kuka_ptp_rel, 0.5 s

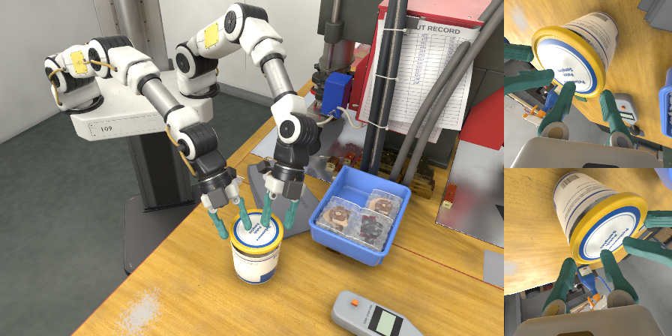R joints -38 59 -11 53 5 32 41, 633 173 145, 55 25 -80, 5 94 33, 36. L joints 33 48 25 73 12 41 -24, 637 263 145, 45 -32 -83, 5 94 -34, 36. Torso joints 567. Camera 1123 88 737, -73 18 -65, 24 97 0

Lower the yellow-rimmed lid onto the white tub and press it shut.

R: PTP_REL {A1 0.32, A2 1.95, A3 0.21, A4 -0.52, A5 0.12, A6 -1.45, A7 -0.09}
R: GRIP(35.0)
L: PTP_REL {A1 -0.26, A2 2.04, A3 -0.10, A4 -0.28, A5 -0.11, A6 -1.57, A7 -0.76}
L: GRIP(35.2)
